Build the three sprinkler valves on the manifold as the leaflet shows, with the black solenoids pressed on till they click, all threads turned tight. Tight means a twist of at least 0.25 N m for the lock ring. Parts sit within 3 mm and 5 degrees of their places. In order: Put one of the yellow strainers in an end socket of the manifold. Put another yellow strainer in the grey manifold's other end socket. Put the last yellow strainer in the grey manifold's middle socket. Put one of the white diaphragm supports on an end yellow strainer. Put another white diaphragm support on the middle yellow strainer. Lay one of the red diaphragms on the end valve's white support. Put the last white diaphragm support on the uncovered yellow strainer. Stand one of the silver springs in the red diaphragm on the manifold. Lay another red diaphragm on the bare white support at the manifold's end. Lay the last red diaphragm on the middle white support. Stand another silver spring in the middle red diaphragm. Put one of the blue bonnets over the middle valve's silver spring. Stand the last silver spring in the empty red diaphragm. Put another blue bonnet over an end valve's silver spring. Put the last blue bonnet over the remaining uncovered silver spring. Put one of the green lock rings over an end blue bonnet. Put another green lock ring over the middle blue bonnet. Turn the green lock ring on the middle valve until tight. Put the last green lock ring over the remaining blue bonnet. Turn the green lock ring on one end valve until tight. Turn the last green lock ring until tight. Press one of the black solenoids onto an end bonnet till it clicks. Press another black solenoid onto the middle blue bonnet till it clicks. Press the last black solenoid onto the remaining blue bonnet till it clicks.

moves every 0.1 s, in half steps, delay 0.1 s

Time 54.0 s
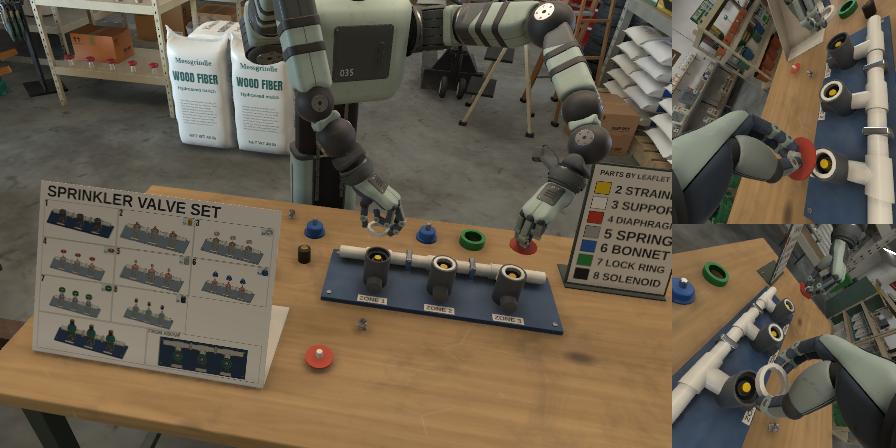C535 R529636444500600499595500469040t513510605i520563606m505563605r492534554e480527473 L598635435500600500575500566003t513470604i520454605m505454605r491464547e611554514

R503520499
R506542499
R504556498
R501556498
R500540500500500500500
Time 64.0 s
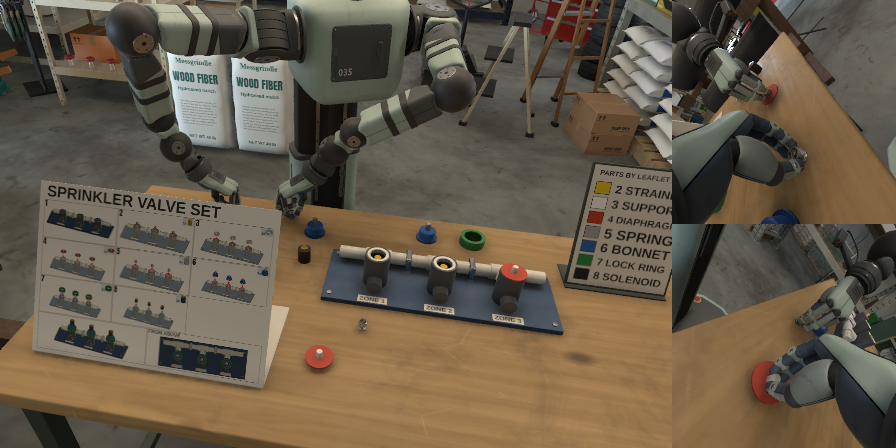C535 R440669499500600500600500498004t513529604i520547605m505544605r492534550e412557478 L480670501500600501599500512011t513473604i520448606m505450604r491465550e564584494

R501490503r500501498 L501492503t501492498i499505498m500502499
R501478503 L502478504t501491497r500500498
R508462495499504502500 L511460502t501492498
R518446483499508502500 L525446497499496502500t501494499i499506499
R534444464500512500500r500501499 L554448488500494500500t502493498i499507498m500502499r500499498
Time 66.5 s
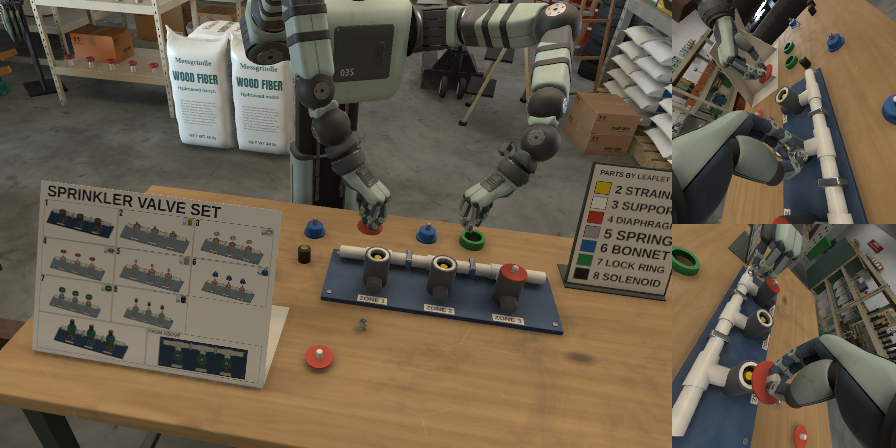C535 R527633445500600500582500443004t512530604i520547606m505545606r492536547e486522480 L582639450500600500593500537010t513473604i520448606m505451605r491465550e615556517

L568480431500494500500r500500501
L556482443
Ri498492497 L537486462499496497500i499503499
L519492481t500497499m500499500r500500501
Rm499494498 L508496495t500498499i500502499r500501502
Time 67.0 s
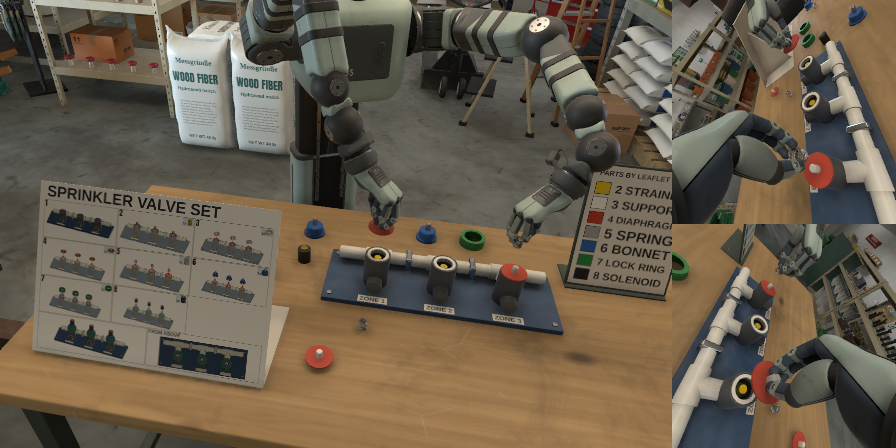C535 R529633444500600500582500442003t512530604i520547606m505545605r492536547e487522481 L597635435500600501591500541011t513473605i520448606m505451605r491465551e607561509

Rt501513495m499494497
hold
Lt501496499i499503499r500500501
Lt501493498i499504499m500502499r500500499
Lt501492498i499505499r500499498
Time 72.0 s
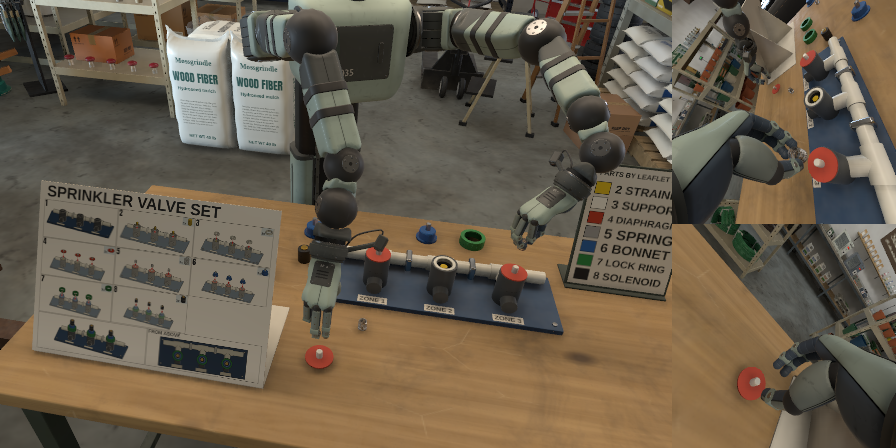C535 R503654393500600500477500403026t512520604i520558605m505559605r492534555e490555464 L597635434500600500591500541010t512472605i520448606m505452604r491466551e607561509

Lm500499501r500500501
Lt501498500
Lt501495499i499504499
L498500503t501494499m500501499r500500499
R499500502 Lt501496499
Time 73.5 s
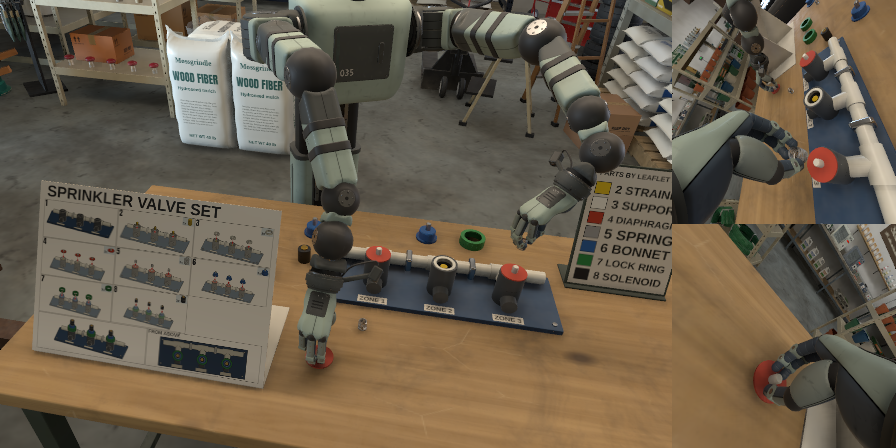C535 R503669393500600500476500403013t513526604i520552605m505552605r492534555e491568462 L597635435500600500591500541010t513473605i520448606m505451605r491465551e607561509

Rt500504500i500495500m500494500 Lr500500502
Rt500504500i500495500m500494500 Lr500500502
Rt500499500i500495500m500500499 Lt501496499i499504499
Rt500504498i500498499m500498498 Lt501494499m500501500r500500499
Rt501510496i499497498m500496497r500500499 Lt501493499i499505499r500500498
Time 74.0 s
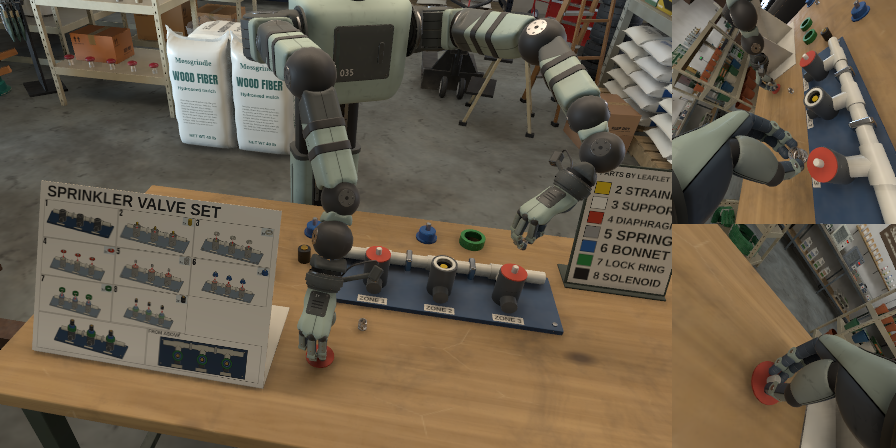C535 R503669393500600500476500403007t513527605i520546606m505547606r492534555e491568462 L597635435500600500591500541011t513473604i520448606m505451605r491466553e607561509

Rt502515495i499496497m500493497r500500497
Rt501511497i499496498m500495498 Lt501495499i499505499r500499498
Lt501497499i499504499
Rr500500498 Lt501498499m500499500r501500500
Rr500500498 Lt501498499r500501501
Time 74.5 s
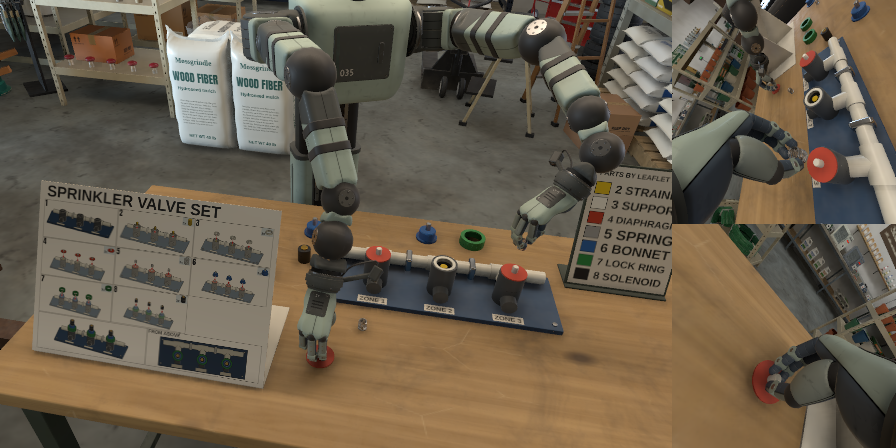C535 R503669393500600500476500403004t513530604i521547605m506547605r492534552e491568462 L597635435500600500591500541010t513472605i520448606m505451605r491465550e607561509

R499496502 Lt501499500i500503499r500501502
R499484502r500500498 Lr500501502
R501466506500498500500 Lt500498500i500502499r500500502
R512446515500488500500 Lr500500502
R531436526500476500500r500501498
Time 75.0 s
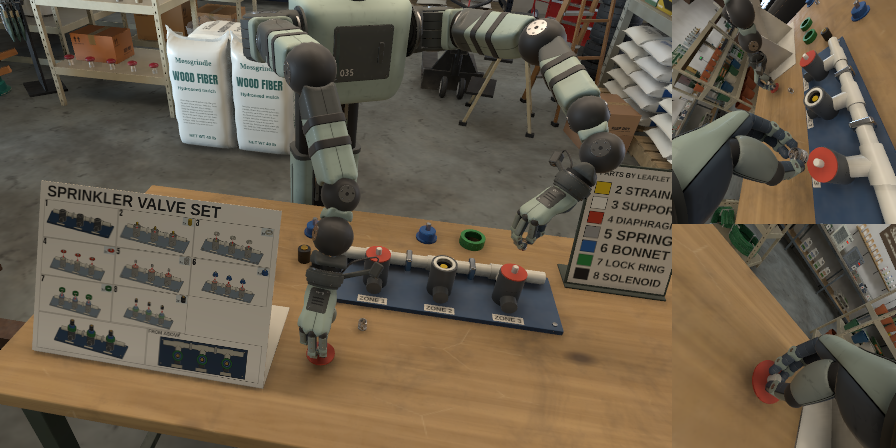C535 R503664393500600500478500403004t513530604i521547605m506547605r492534549e491561463 L597635434500600500591500541011t513474605i520449606m505451605r492466553e607561509

R554444545500468500500
R573456561500466500500
R581462566500468500500
R584464566500468500500r499501499 Lr500500501
R584464566500466500500
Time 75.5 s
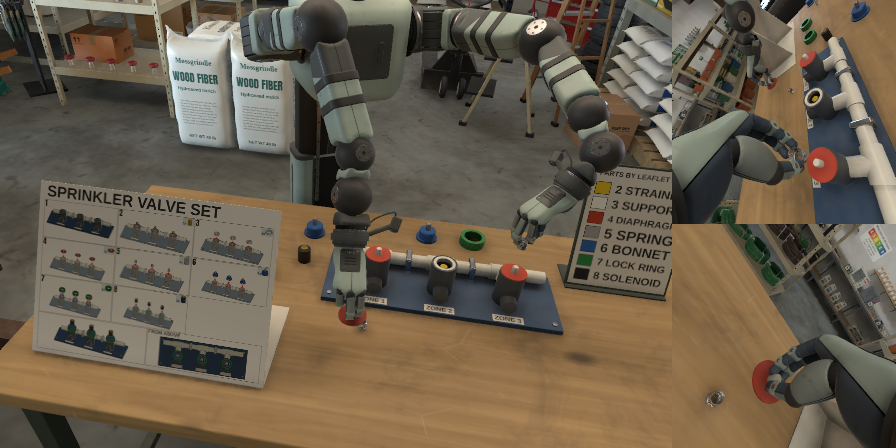C535 R521651407500600499507499400004t513530604i521547605m506547605r492535547e498545471 L597635435500600500591500541011t512474605i520448606m505451605r492466554e607562509

R581464566503466499500e516470524
R581464566503466499500e504472517
R580464565500466500500e500478512
R581464566500466500500e505482515
R580464565501468498500e504486512
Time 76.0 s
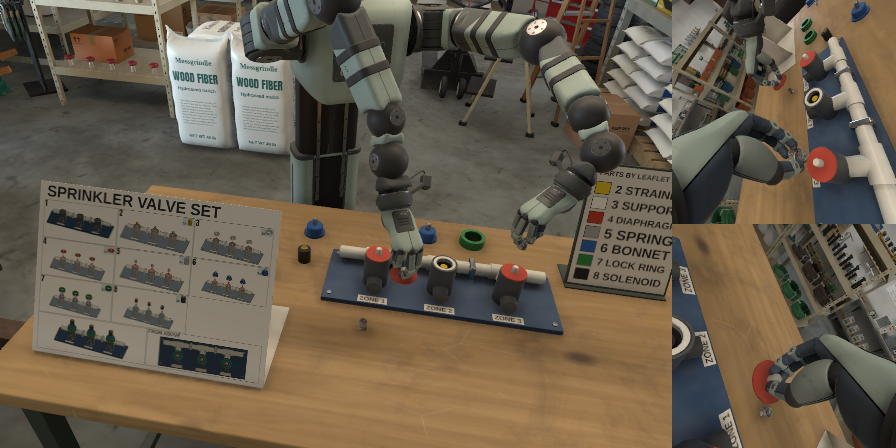C535 R544641425500600499538500408004t513530604i521547605m506547605r491536547e501537477 L597635435500600500591500541011t512474605i520448606m505451605r492466555e607562509

R576464563501470498500e505490510
R569468556500472500500e502496504
R550476540500478500500e503500502
R528486524501488498500
R512492512
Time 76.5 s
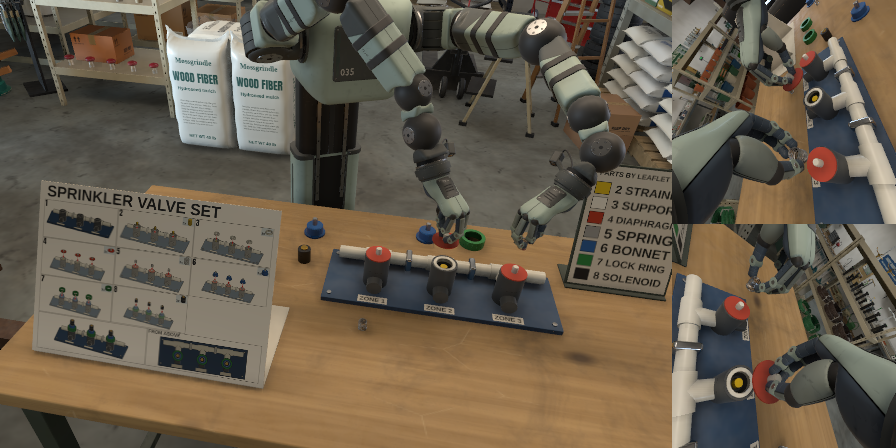C535 R562634439500600499560500420004t513530604i521547605m506547605r491536547e502534479 L598635435500600500591500541011t512474605i520448606m505451605r492466555e607562509

hold
R496500502500500500500
hold
hold
R497502501
R498520499
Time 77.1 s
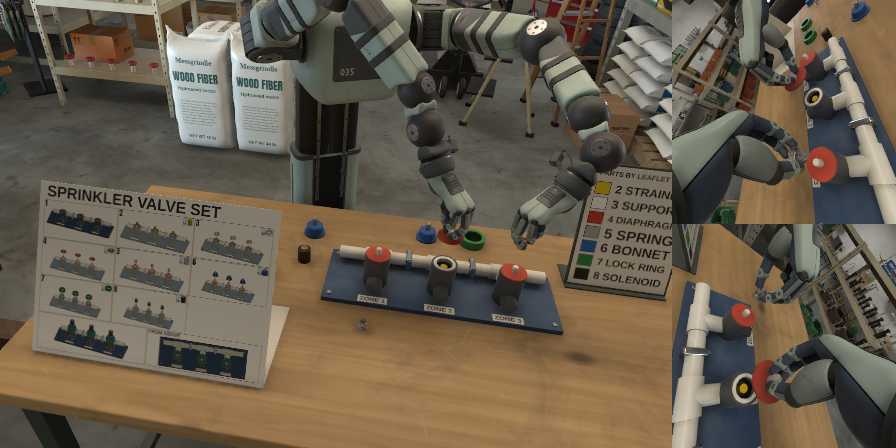C535 R563634440500600500560500420004t513530604i521547605m506547605r491536547e502535479 L597635435500600500591500541011t512474605i520448606m505451605r492466555e607561509

R499542497e505542477
R499556497e501556468
R497558498
R496544500
R496526502t501507498i499496499m499496499
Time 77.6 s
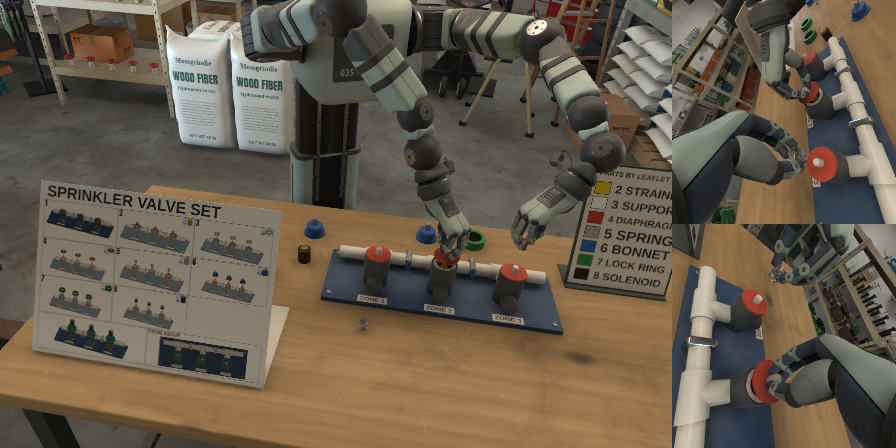C535 R563647438500600500560500420004t513530604i521547605m506547605r491536547e504545474 L597635434500600500591500541011t512474605i520448606m505451605r492466555e607562509

R498512503t500502500i500499500m500499500
R498506503t500499500i500501500m500501500
hold
hold
Rt500499500i500501500m500501500
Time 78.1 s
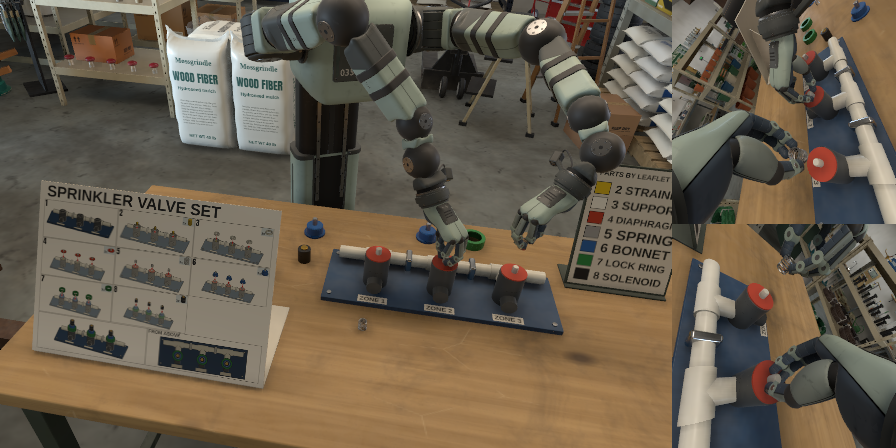C535 R563649439500600500560500420007t513528604i521549605m506548606r491536547e504547474 L597635435500600500591500541011t512474605i520448606m505451605r492466555e607562509

Rt500497500i500503500m500504500
Rt500494500i500506500m500508500r500499502
Rt500496500m500506500r500499504
Ri499503500r501499504
R497494501r501499505 L497502501
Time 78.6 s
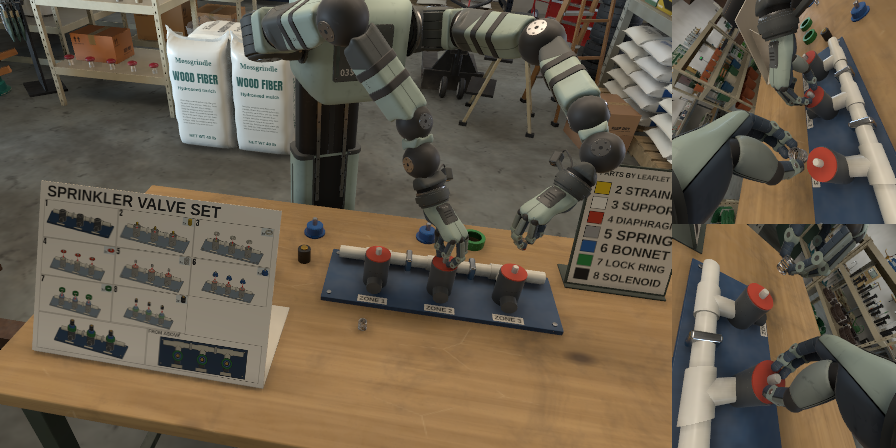C535 R563649439500600500560500420019t513524604i521554605m506555606r491535550e504547474 L597635435500600500591500541011t512474605i520448606m505451605r492466555e607562509

R497482501r500499504 L495518497
R494470499t500498500i500502500m500502500r500499504 L493534493
R485460493t500495500i500506500m500505500 L494542494
R470462484i500505500 L495540497
R444490468 L494534501
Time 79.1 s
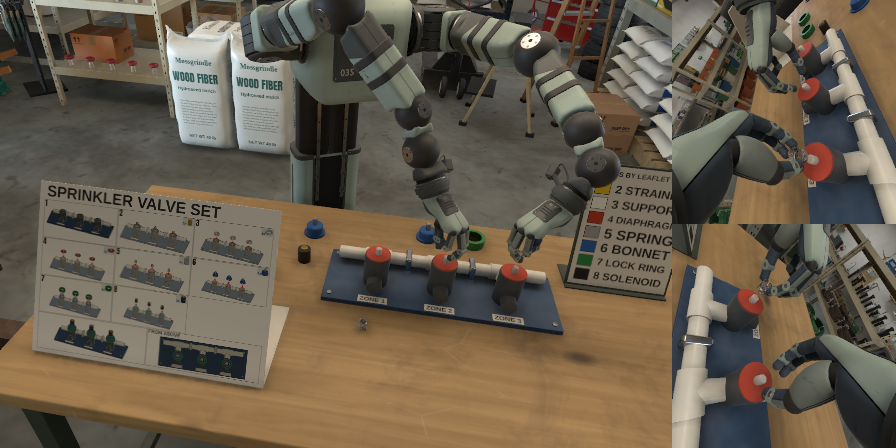C535 R560641437500600500560500420027t513520604i520559605m506559606r492534555e500541474 L597644433500600501591500541011t512474605i520448606m505451605r492466555e604569506

R422518455 L496524502
R414532449 L496518502
R413536447 L496512502t500499500i500501500
R414536449
R415534451 L498500503t500501500i500499500
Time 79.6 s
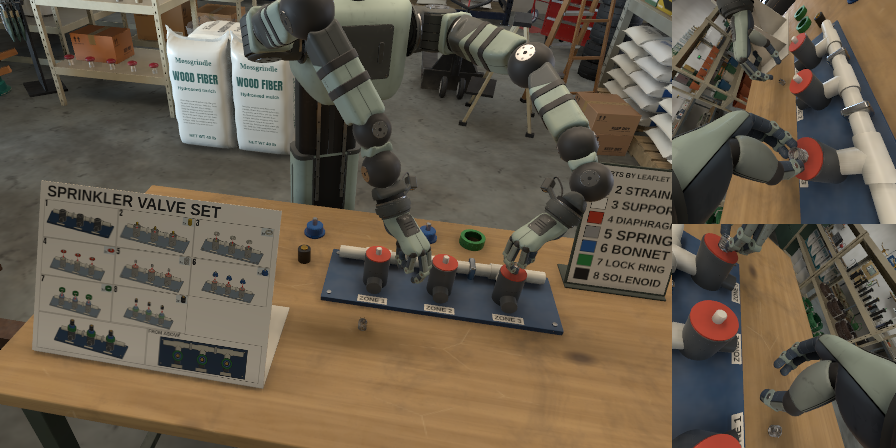C535 R538649423500600500560500420029t513519604i520560605m506560606r492534555e486544466 L597649433500600501591500541012t512474605i520448606m505451605r492466555e603572505

R422532455 L498498503499500502500m500499500
R432526461 Lt500501500i500499500m500498500
R451518472 Lt500502500i500498500m500498500
R472510485 Lt500504500i500496500m500496500
R489504495 Lt500505500i500495500m500494501
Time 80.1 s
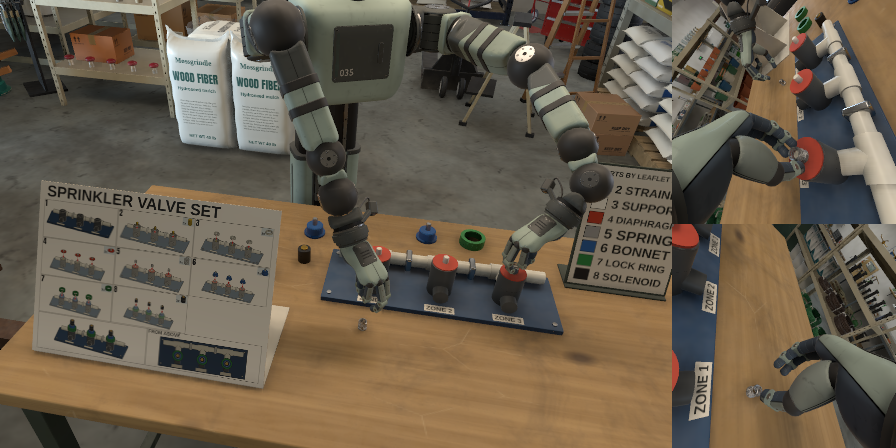C535 R523656413500600499560499420029t513519604i520560605m506560606r492534555e477550461 L597649433499600500591500541017t512477605i520446606m505448605r492466555e603573505

R497498501500500500500 Lm500494501
R499498502 Lm500496500r500500501
hold
Lt501500500
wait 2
L499498506
hold
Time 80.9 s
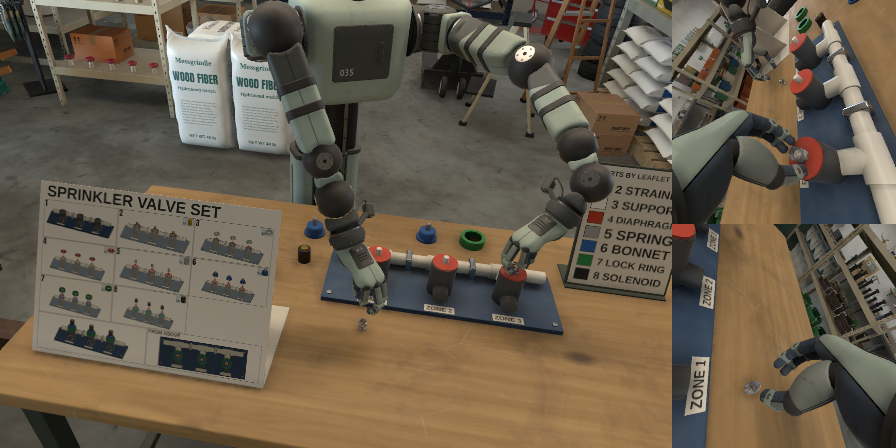C535 R523656413500600500560500420029t513519604i520560605m506560606r492534555e477550461 L597649433499600500591500541025t513480605i520442606m505442605r492466556e603573505

hold
R497516501
R495536497
R495550497
R497552498t500502500i500499500m500498500
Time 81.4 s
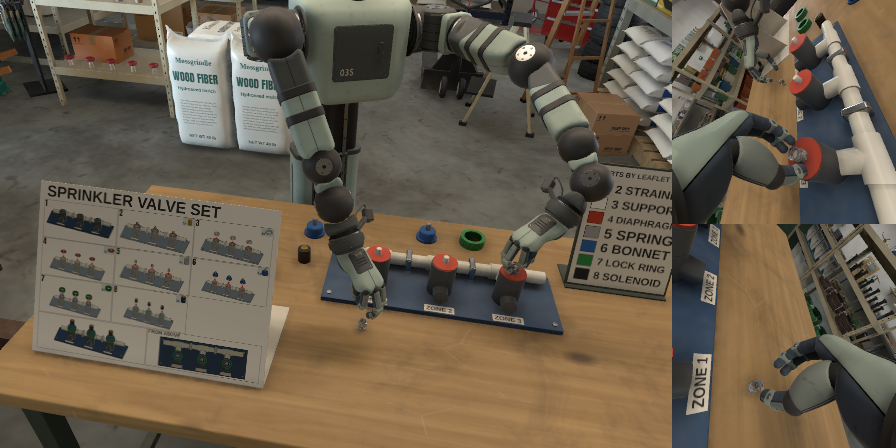C535 R522661412500600500560500420029t513519604i520560605m506560606r492534555e478556459 L597649433499600500591500541025t513480605i520442606m505442605r492466556e603573505

R499542502t500506500i500495500m500494500
R500526504
R500510504t500505500i500495500m500494500
Rt500504500i500495500m500495500
Rt500499500i500499500m500499500
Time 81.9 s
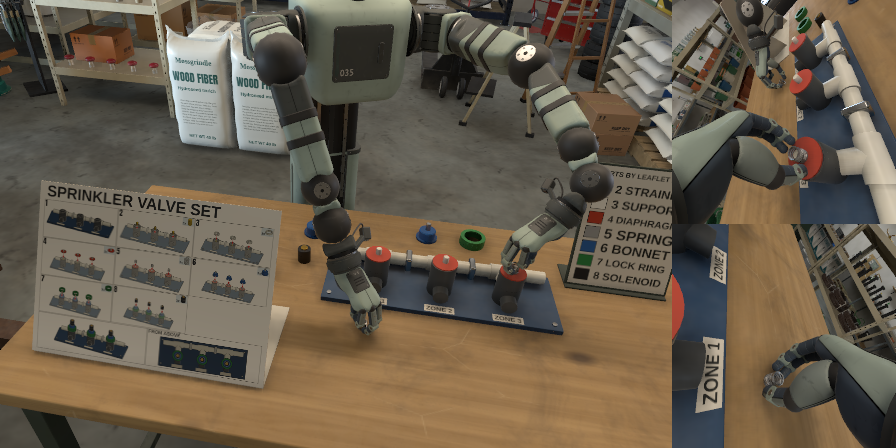C535 R522669412500600500560500420016t513525604i520554605m506554606r492534555e479562459 L597649433499600500591500541025t513480605i520442606m505442605r492466556e603573505

R499500502t500504499i500498500m500497499
Rt501510497i499495499m499494498r500500498
Rt501515496i499493498m499492497
Rr500500497
Ri499493498
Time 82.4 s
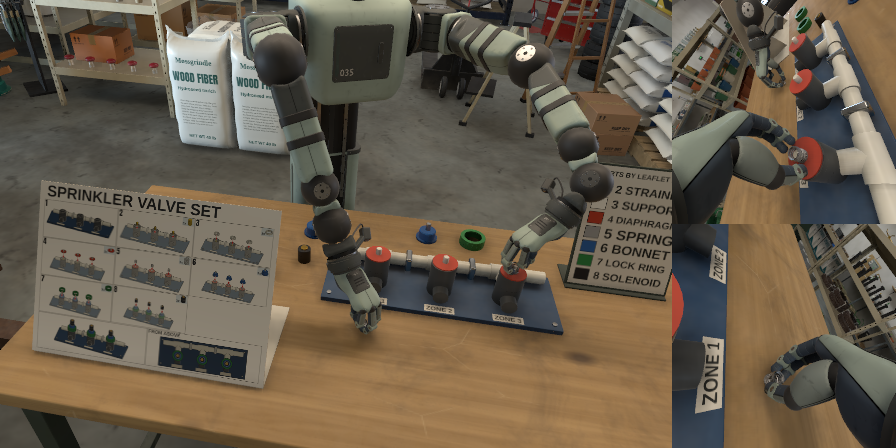C535 R522670412500600500560500420009t513529604i520551605m505550605r492534553e479562459 L597649433499600500591500541025t513480605i520442606m505442605r492466556e603573505

Rt500510497i499494498r500500498
Rt500508497i499495498m500495498r500500498
Rt500507498i499496499m500496499r500500498
Rt500506498i500497499m500497499r500500498
Rt500506498r500501498
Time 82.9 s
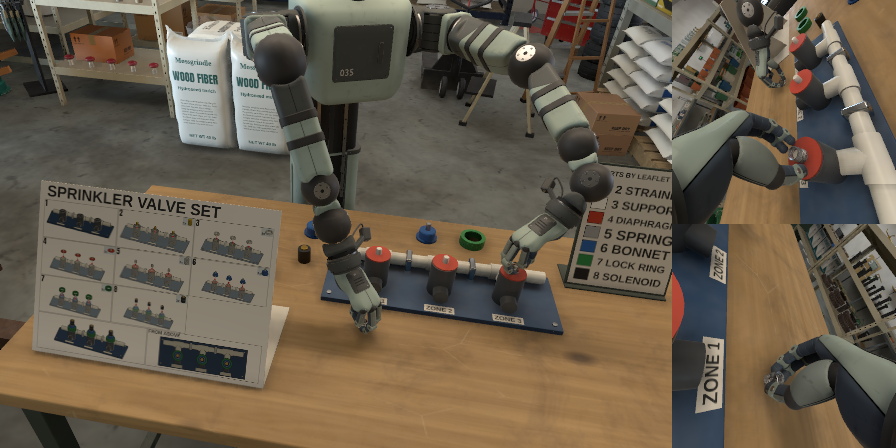C535 R522670412500600500560500420010t513528604i520551605m505550605r492534550e479562459 L597649433499600500591500541025t513480605i520442606m505442605r492466556e603573505

Rt500505498
Rt500505499r500501499 L497490505
Rr500501499 L497480505
Rt500509498i499496499m500496498 L494462506
Ri499497499r500501499 L487446511500498500500
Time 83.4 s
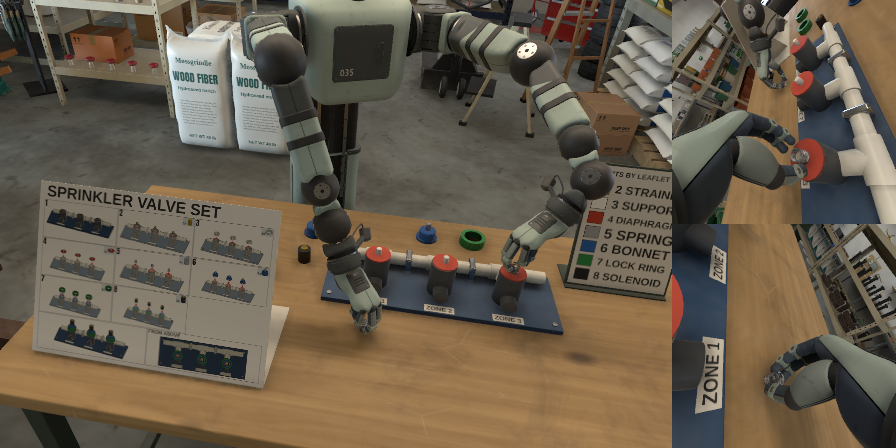C535 R522670412500600500560500420010t513527604i520551605m505550605r492535548e479562459 L596646433499600500591500541025t513480605i520442606m505442605r492466556e605569506

Rt500508498 L469452521500494500500m500499500
Rt500506498 L440476536500492500500e532466529
Rt500505498m500497499 L420498547500492500500e530484528
Rr500500501 L412506552500494500500e527490526
L409510552500494500500e517496518
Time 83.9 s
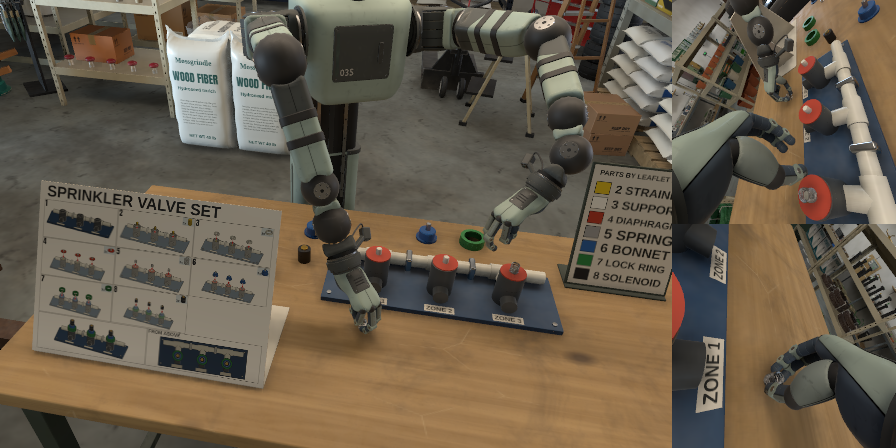C535 R522670412500600500560500420010t512527604i520551605m505550605r492536547e479562459 L582639441500600500589500546026t513480605i520442606m505441605r492466556e613560514

Rt500508498i499496499m500496498 L408512551500492500500
Rt501510497i499495499m500495498 L408510551500492500500
Rt501511497r500500499 L407510553502494501500
R499490502 L408510551501494503500
R499476502t501509497 L408512551499492502500
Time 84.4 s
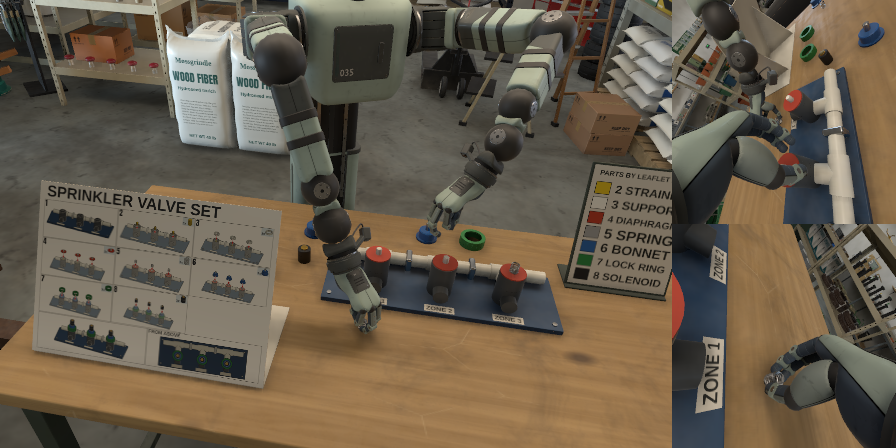C535 R522669412500600500560500420010t512528604i520551605m505550605r492536548e479562459 L557642454500600500585500552026t513480605i520442606m505441605r492466556e614559515

R506456506500494500500t500508498i499496498m500496498 L409512552500492500500e480514479
R518438516500482500500t500506499i499496499m500496499e491454506 L409512552500494500500e473516474
R539430528500474500500i500497499m500497499 L409512552500494500500e468516468
R561436542500470500500t500506498r500500501 L409512552500492500500e456512464
R577444554502468501500t500505499i500498500 L409512552500492500500e447512460
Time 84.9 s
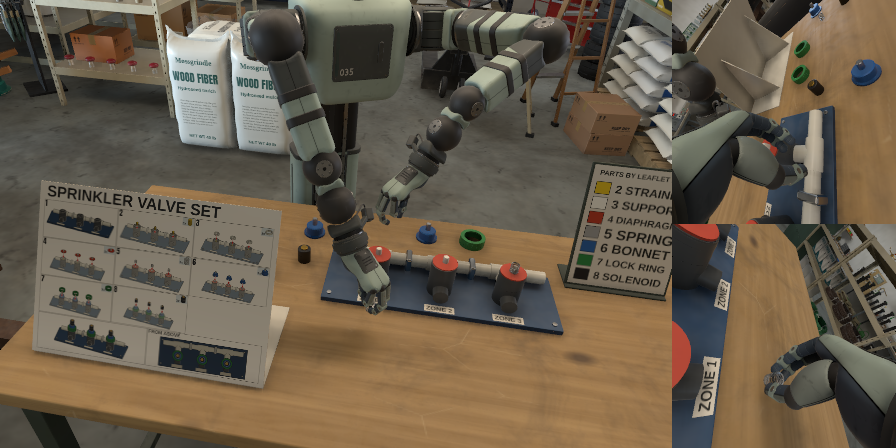C535 R528655416500600499571499430010t512527604i520551605m505550605r492536547e479549462 L532646468500600500581500558026t513480605i520442606m505441605r492466556e606562508

R582446557502468501500t500503499m500498499r500499502 L412512552500494500500
R582444557500470500500t500502499i499499499r500499502 L410512551502494501500
R582444557501470498500m500499499r500499503 L409512552502492501500
R579446555501470498500t500502500m500499500r500499503 L413510550500492500500
R574450552500470500500t501505499i500499500m500498499 L420510547498494499500e418518473
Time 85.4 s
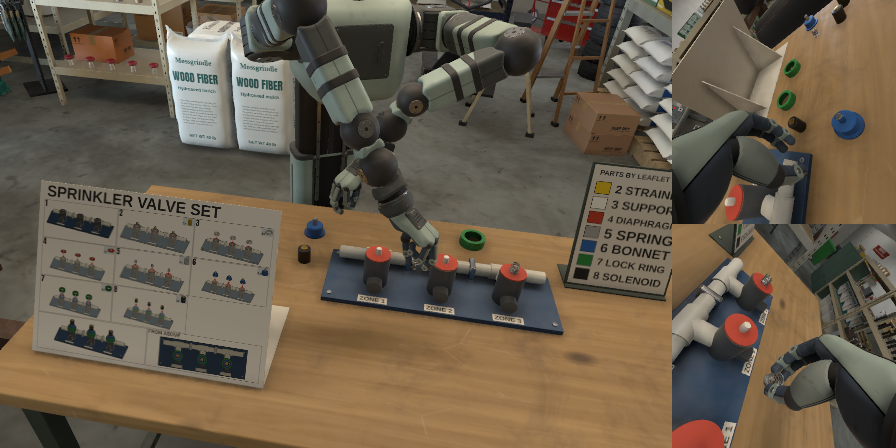C535 R550641431500600500589500453012t512527604i519551605m505550605r492535551e489540469 L508649481500600501577500564026t513480605i520442606m505441605r492466556e585565497

R561458542500476500500t501509498i500497500m500496499 L435508537500496500500
R543470529500484500500t501511497i500495499m500495498r500501498 L457506525500496500500
R525484517500492500500t501508497r500500498 L477504514
Rt500505499i499497499m500497499r500500498 L491500506
Rt500504499i499498499r500501498
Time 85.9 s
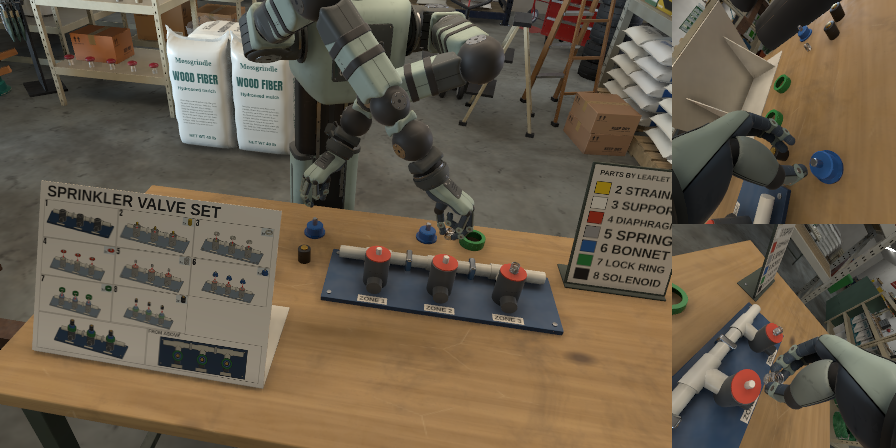C535 R562633440500600500595500468010t513528604i520551605m505550605r492535550e494537473 L495651488500600500575500566026t513480605i520442606m505441605r492466556e573568494

R499498502t500503499m500498499r500501500
Rt500503499i500499500r500500501
Rt500502499m500499499r500499502
Rt500504499m500498499
R501498503i499498499 L502500501
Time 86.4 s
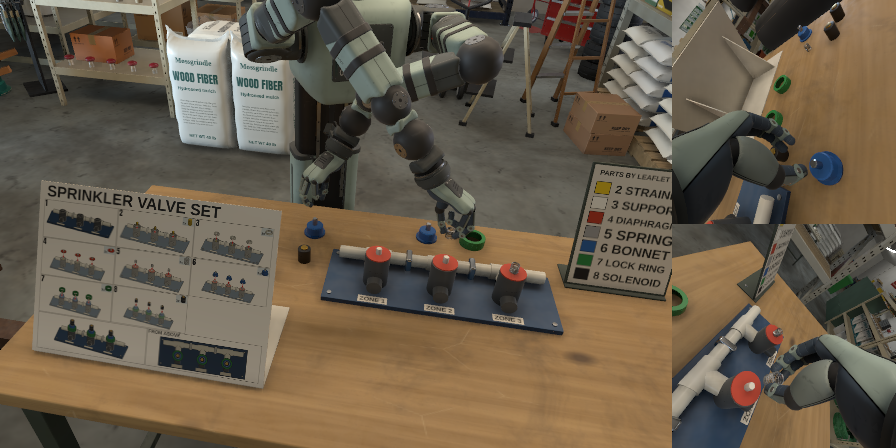C535 R562633440500600500595500468011t512527604i520551606m505550605r492534551e494537473 L495651488500600500575500566026t513480605i520442606m505441605r492466556e573568494

Rt501506499i499497499m500497499
Rr500501499
R501498503t501507498
Rt500506498r500501498
R501502503t500504499i500498499r500500499 L501502503
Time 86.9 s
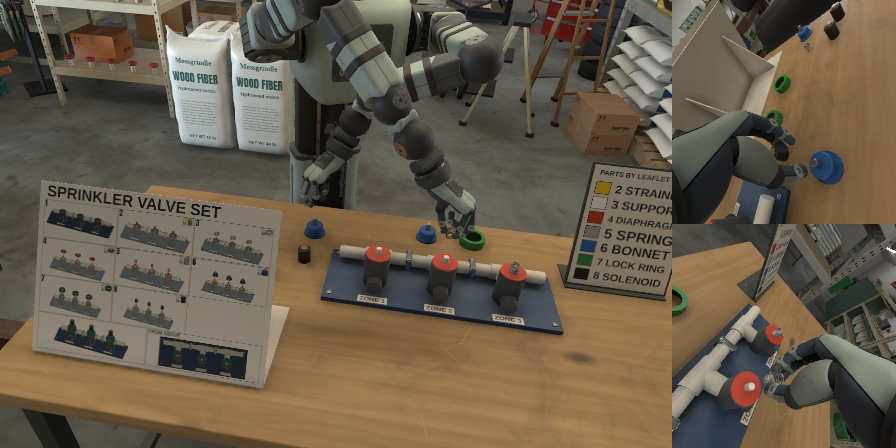C535 R563633440500600500595500468011t513528604i520551605m505550605r492535550e494537473 L495651488500600500575500566026t513480605i520442606m505441605r492466556e573568494

R500516500m500498499 L502516501
R502532497r500499501 L503534499
R504544498t500505498m500497499 L501548498
R503548499t500506498i499497499 L500550500t500496499i500503499m500501500
R499540502t500507498r500501499 L500540500t500493499i500507499m500504500e502538504
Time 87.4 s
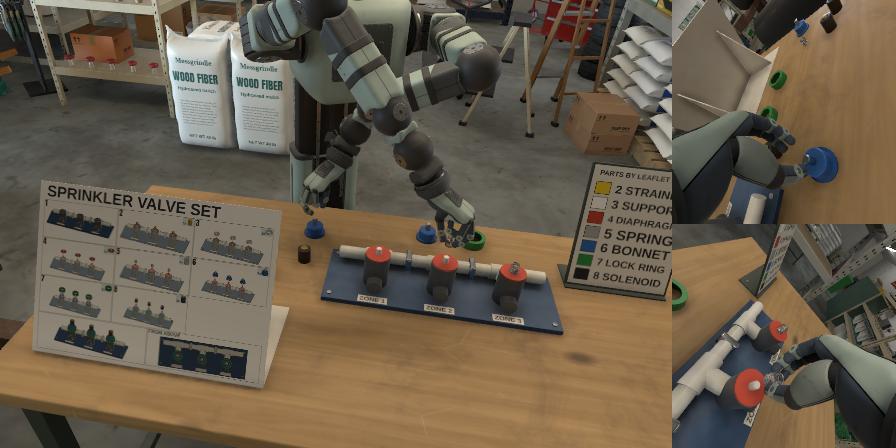C535 R563640439500600500595500468011t513527604i520551605m506550605r492534550e496544470 L496659487500600500575500566025t513480605i520442606m505441605r492466556e573575494

R498526503t501509497i499496499m500495498 L501526503i500506500
R500518504t501511497i499495499r500501498 L501512503t500496500i500504500m500504500
R500512504t501508498i500496499m500496498 Lt500497500i500504500m500504500
R501508503t500502500i500499500m500499500r500499500 Lt500497500i500505500m500504500
Rt500499500i500501500m500501500r500499501 Lt500496500i500505500m500505500
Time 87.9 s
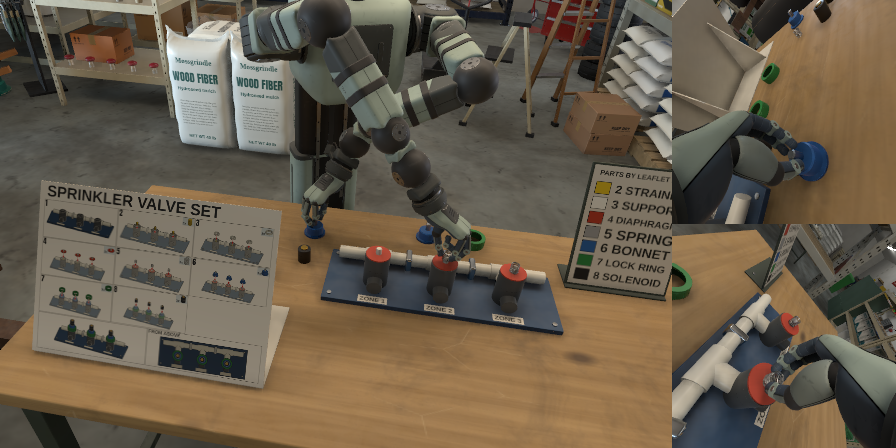C535 R563647439500600500595500468010t513528604i520551605m506550605r492536548e497548469 L496664487500600500575500566011t513472604i520450605m505447605r492466556e574578494

R499500502t500499500r500500501 Lt500496500i500505500m500505500
Ri500501500m500501500 Lt500501500i499500500m500505500
Rt500499500i500501500m500501500 Lm500505500
Rt500497500i500503500m500504500 Lt500498500i499503500m501500500
Rt500495500i500505500m500507500r500499502 Lt501491498i499506499m500501499r500500499
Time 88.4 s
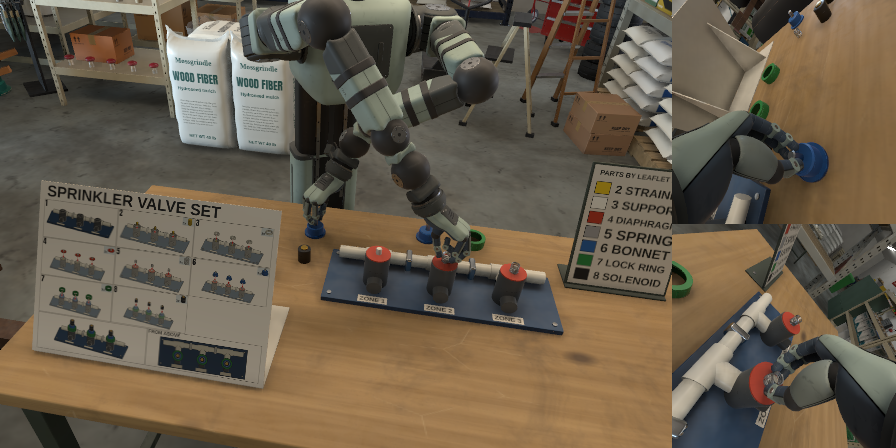C535 R563647439500600500595500468014t512526604i520553605m506552605r492535549e497548469 L496664487500600500575500566007t513473605i520452606m505453606r492466556e574578494

Rr500499504 Lt501486496i499507498m500502498r500500497
Rm500503500r500499504 Lt501488496m499504498
Rr500499504 Lt501488496i499507497m500505498
R501496503 Lr500500498
R501484503 Li498508497m500505498r500500498
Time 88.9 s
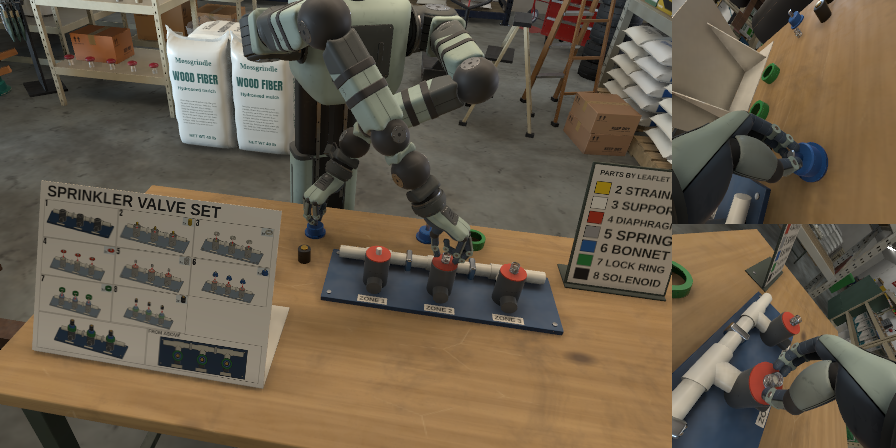C535 R563647439500600500595500468024t512521604i520558605m506558605r492534554e497548469 L496664487500600500575500566004t512470604i521454606m505453605r492466553e574578494

R498468503t500498500i500502500m499501500
R492448505m499502500 Lt502488496r500500498
R481434507t500498500i500502500 Lr500500498
R460444511m500501500 Lr500500498
R438464516 Lt503487496r500499498
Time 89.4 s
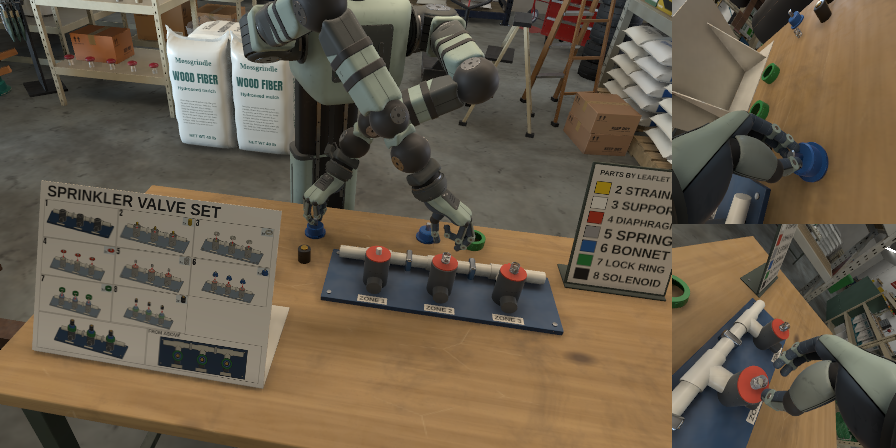C535 R560635439500600500595500468028t512519604i520560605m505560606r492533555e492536472 L496664487500600500575500566004t512470604i520454606m505453605r492466550e574578494

R416488522 Li498508497m499506497
R402506527
R394516527e429486485 Li498509497r500499499
R393518529e425492485 L501498503t502486495m500505498
R393518529e429496489 L501488503
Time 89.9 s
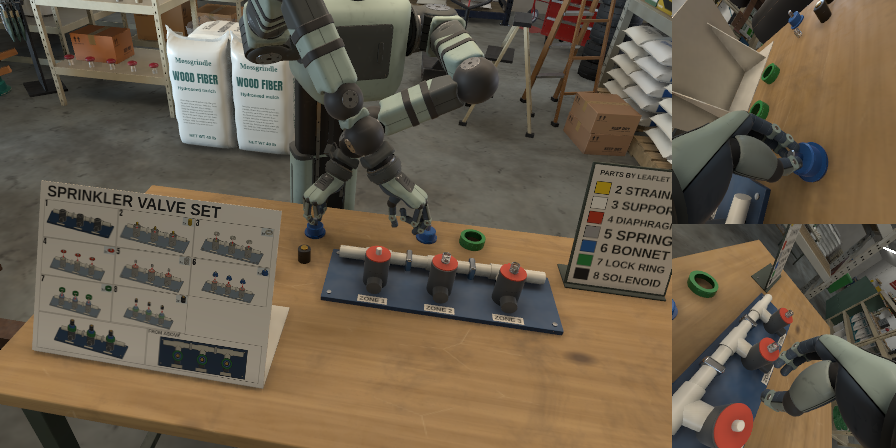C535 R535635445500600500595500468028t512519604i520560605m505560606r492533555e474529470 L496664487500600500575500566003t513469604i521453606m504454605r492464547e574578494

R396516528500498500500 L501472503
R396516528 L504450500i497510496
R395516530 L512434496t503486495m500506497
R394516527502500501500 L527432486
R394516527 L543438475e553456514
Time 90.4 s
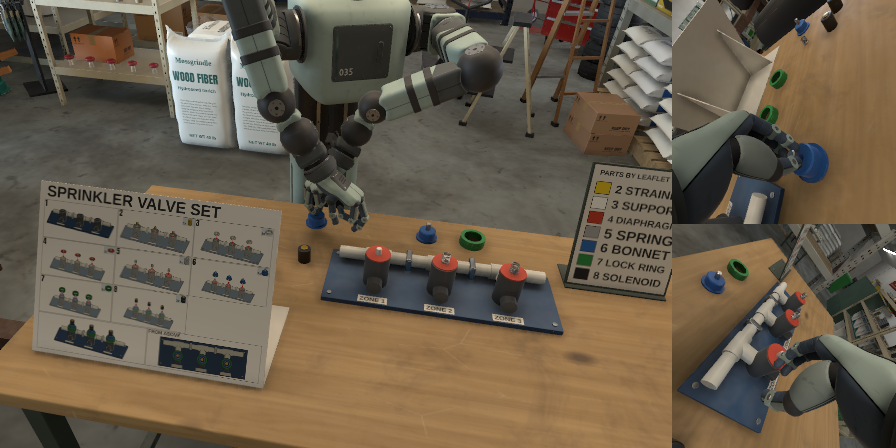C535 R506640452500600499595499469028t512519604i520560605m505560606r492533555e452529470 L497653486500600500575500566003t513469604i520454606m505454605r492464547e577567495

R396516528 L559450461
R398516529 L571462452
R398516529500500500500 L579468448
R396516528 L580470446
R395516530 L580470446
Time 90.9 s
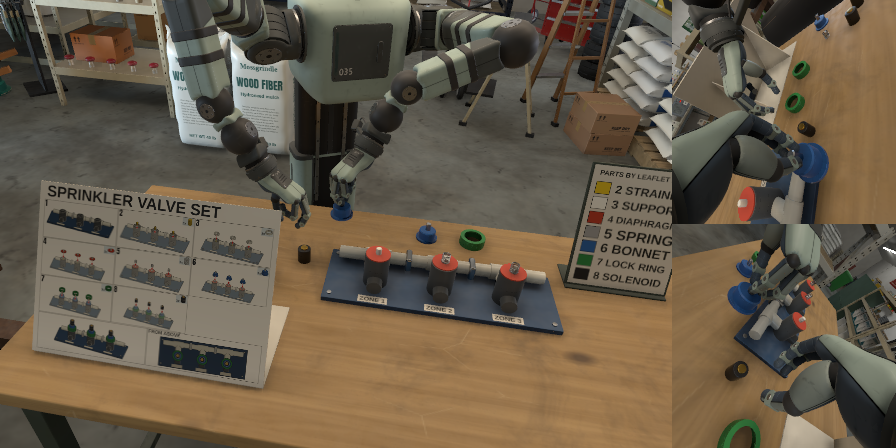C535 R477645459500600500595500468028t512519604i520560605m505560606r492533555e430532476 L515641473500600500575500566003t513469604i520454606m505454605r492464547e596559502

R393516529 L580470446e555488536
R396516528 L583470445e549492535
R396516528 L583470445e539490531
R394516527 L581468444e531488526
R394518527 L580470446498500499500
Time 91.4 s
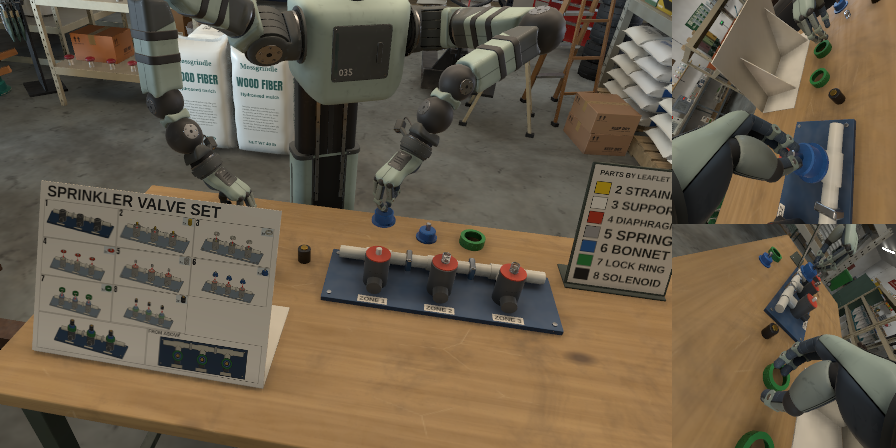C535 R448649466500600499595500469028t512519604i520560605m505560606r492533555e417536484 L537634458500600501575500566003t513469604i520454606m505454605r492464547e608556511

R394518527 L580470446
R394516527500500500500 L580472446
R402514527 L575472450
R413514524 L567474456
R435510519 L549482469
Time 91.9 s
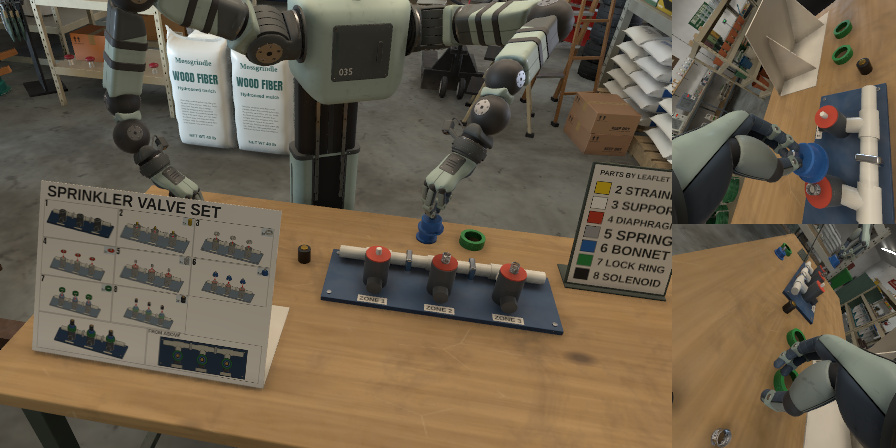C535 R420654472500600499595500469028t512519604i520560605m505560606r492533555e408543489 L558626443500600500575500566003t513469604i520454606m505454605r492464547e611552514

R459506513 L529490483
R482502506 L516494493
hold
Li498511496m500505498
hold
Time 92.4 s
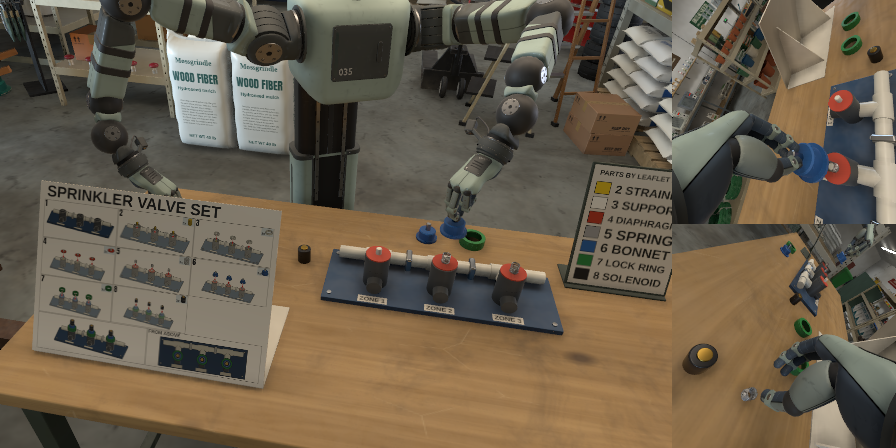C535 R412656474500600499595500469028t512519604i520560605m505560606r492533555e406545490 L564624439500600500575500566003t513469604i520454606m505454605r492464547e611552514

R501498503
hold
R499502502
R494508499
R491520499
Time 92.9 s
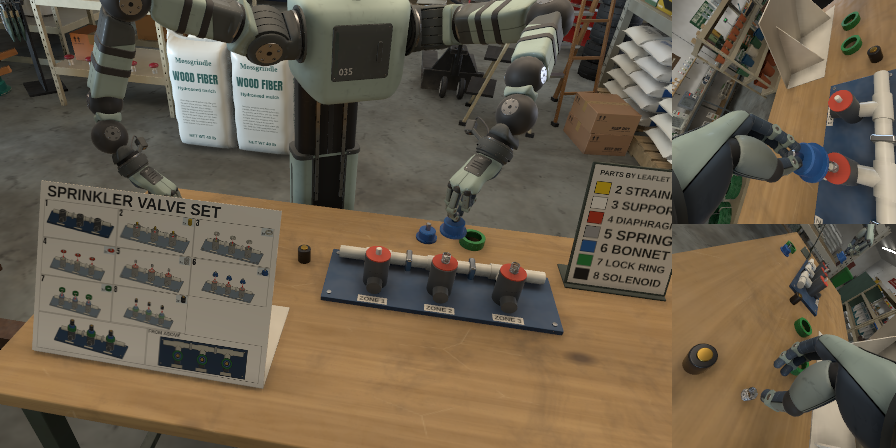C535 R412656474500600499595500469028t512519604i520560605m505560606r492533555e405546491 L564624439500600500575500566002t513469604i521454606m505454605r492464547e611552514

R489532498
R491540499500500500500
R497546501
R501542503t500503500i500496500m500496500 Li496511495
R501528503t500505500i500495500m500494500
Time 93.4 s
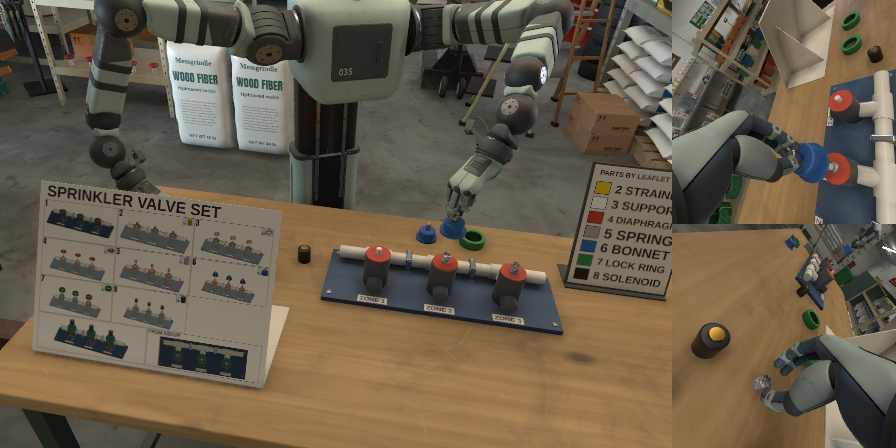C535 R409667473500600500595500469028t512519604i520560605m505560606r492533555e401556492 L564624439500600500575500566002t513469604i521454606m505454605r492464547e611552514

R501514503i500495500
Rt500504500i500495500m500494500
Rt500503500i500495500
Rt500503500
Rt500501500
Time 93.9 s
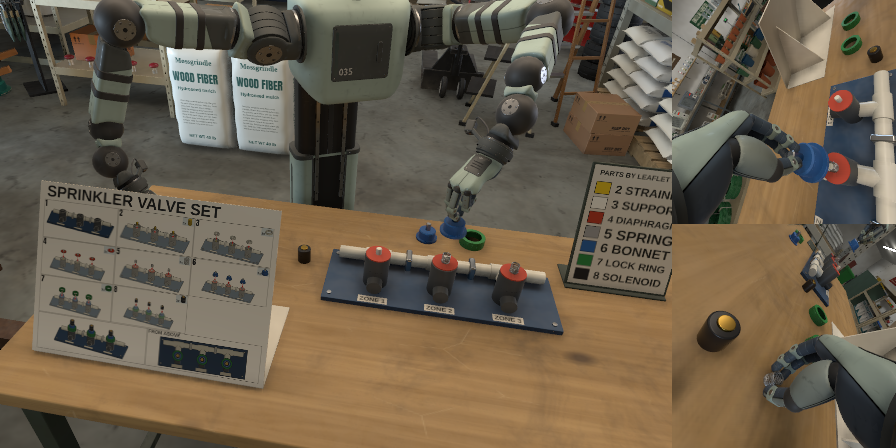C535 R409670473500600500595500469014t512525604i520552606m505552606r492533555e400558493 L564624439500600500575500566003t512469604i520454606m505454605r492464547e611552514

Rt501506499i499496499m500496499r500501499
Rt501511497i499494498m500494497r500500497
Rt501506498i500497499m500496498
Rt501506498i500496499m500496499r500500498
Rr500500498
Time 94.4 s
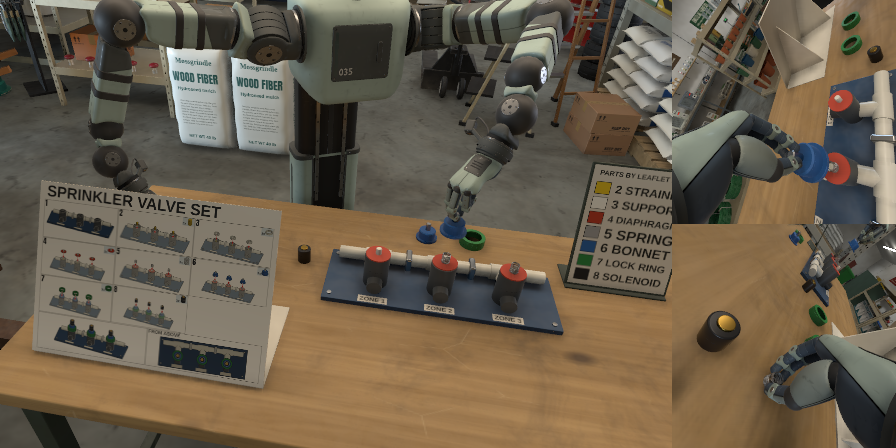C535 R409670473500600500595500469010t513527604i520550605m505549605r492534553e400558493 L564624439500600500575500566003t512469604i520454606m505454605r492464547e611552514

Rm500497499r500500498 Lt504486495
Rt500506499i499497499r500500498
Rt500505499r500501498
R501492503i499498499m500498499
R501478503t500504499r500501500
